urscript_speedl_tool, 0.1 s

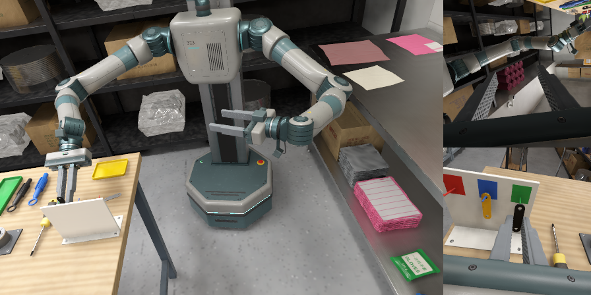R -553 636 596, 8 44 -90, -100 0 -9, 15. L -69 525 793, -89 6 46, -46 0 -89, 70. Base. Camera 736, -7 63 78, 99 12 0

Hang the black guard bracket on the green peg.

speedl(in_tool([0.009, -0.004, 0.018, 0.00, 0.00, 0.00]), a=5) # right
rq_move(255) # right
speedl(in_tool([0.000, 0.000, 0.000, 0.00, 0.00, 0.00]), a=5) # left
rq_move(115) # left
set_base([0.000, 0.000, 0.00])
